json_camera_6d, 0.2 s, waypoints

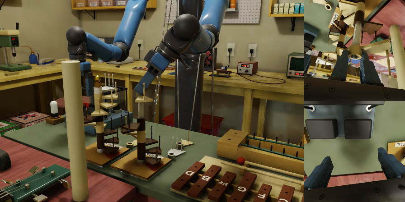R -296 -38 1182, 0 96 26, 87 13 -47, 94. L -33 -40 883, -58 75 32, -18 26 -95, 27. Camera 461, 0 -96 -26
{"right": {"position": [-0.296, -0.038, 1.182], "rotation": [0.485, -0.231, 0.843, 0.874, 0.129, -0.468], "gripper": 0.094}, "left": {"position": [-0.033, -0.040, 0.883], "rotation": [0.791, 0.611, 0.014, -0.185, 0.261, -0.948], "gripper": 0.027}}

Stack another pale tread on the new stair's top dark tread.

{"right": {"position": [-0.296, -0.038, 1.182], "rotation": [0.485, -0.231, 0.843, 0.874, 0.129, -0.468], "gripper": 0.094}, "left": {"position": [-0.033, -0.006, 0.892], "rotation": [0.791, 0.611, 0.014, -0.184, 0.260, -0.948], "gripper": 0.019}}
